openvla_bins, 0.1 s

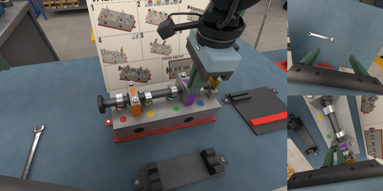R 121 -22 333, -1 62 78, -8 -78 62, 12. L -303 -28 271, -1 63 77, -22 -76 62, 96. Base. Head 8 51. Camera 1232, 0 -63 -78

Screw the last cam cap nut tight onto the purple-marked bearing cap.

128 128 128 129 129 130 0 128 128 128 128 128 128 222 128 128 128 128 128
